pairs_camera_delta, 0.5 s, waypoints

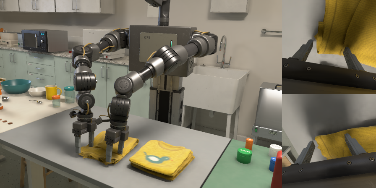R -245 232 1127, -4 99 14, 43 -11 90, 80. L -109 252 1064, -13 97 18, 43 -11 90, 81. Base. Camera 1318, 3 -96 -27

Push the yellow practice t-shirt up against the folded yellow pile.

R: position x=+1 y=+3 z=-2 rotation rx=-0.6 ry=+2.3 rz=+0.8 | L: position x=-3 y=+5 z=-8 rotation rx=-0.1 ry=+1.9 rz=+0.5 grip=-1 | base forward=+0 left=+0 turn_left=+0.0
